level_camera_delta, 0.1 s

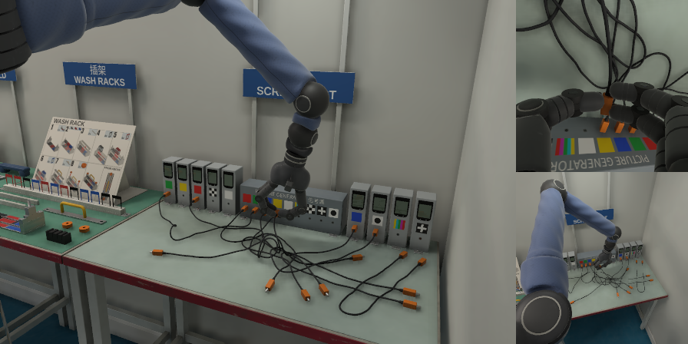R 66 464 1059, -21 96 17, -96 -23 17, 5, tips 0 -9 157, 15 18 158, -15 20 159. Base. Camera 543, 0 30 95, 100 -2 0

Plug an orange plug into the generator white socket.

R511518527500518500495t500514489i500490495m500485494 B500500500
